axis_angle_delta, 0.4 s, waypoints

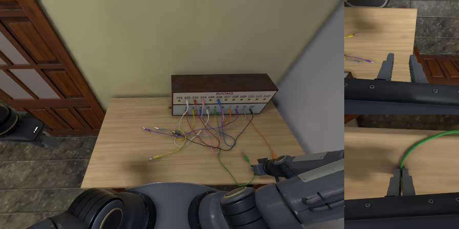R 268 -432 20, 26 4 -97, -15 99 0, 3. L 235 384 383, 11 0 -99, 4 100 1, 28. Base. Head 0 52. Camera 46 0 773, 61 0 -79, 0 -100 0

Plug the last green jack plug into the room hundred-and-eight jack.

right position: 0.1 0.0 0.0; rotation: 1.00 0.03 0.02 0.5; gripper: 2.7
left position: 0.0 0.0 0.0; rotation: -0.94 0.34 0.01 0.1
base: 0.0 0.0 0.0
